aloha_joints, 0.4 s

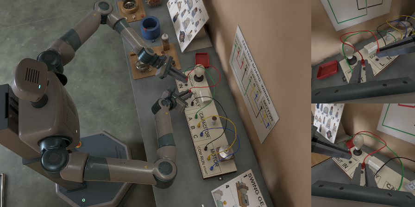R joints 79 20 -99 104 23 -52 74, 707 92 96, 67 47 -58, 58 -82 0, 14. L joints 78 53 -98 114 29 -38 61, 708 182 97, 70 -40 -59, -50 -87 0, 14. Torso joints 665. Base. Camera 483 -669 1555, 2 45 -89, 98 -21 -8
[1.357, 0.923, -1.710, 1.987, 0.504, -0.656, 1.065, 0.11, 1.372, 0.352, -1.731, 1.812, 0.404, -0.915, 1.291, 0.11, 0.665, 0.000, 0.000, 0.000]

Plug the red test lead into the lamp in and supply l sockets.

[1.328, 0.919, -1.703, 1.976, 0.475, -0.648, 1.073, 0.00, 1.351, 0.347, -1.734, 1.799, 0.375, -0.911, 1.292, 0.00, 0.665, 0.000, 0.000, 0.000]
